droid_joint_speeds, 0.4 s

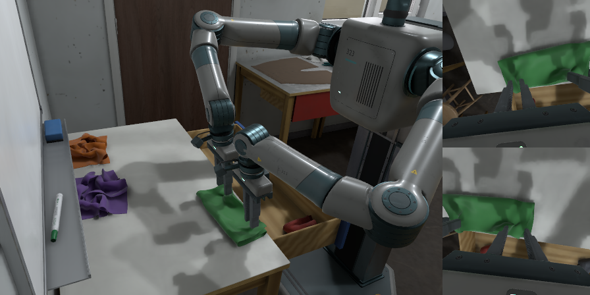R joints 97 19 -121 102 -83 61 78, 539 -65 824, -10 0 -99, 1 -100 0, 44. L joints 64 29 -76 104 74 -98 73, 538 108 823, -11 0 -99, 0 -100 0, 19. Torso joints 703. Base. Camera 961 721 1469, -40 -77 -49, -90 43 5

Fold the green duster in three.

[0.05, 0.02, -0.08, 0.23, -0.31, -0.10, 0.32, 0.94, -0.05, 0.10, -0.03, 0.27, -0.21, 0.06, 0.15, 0.94, 0.000, 0.000, 0.000, 0.000]
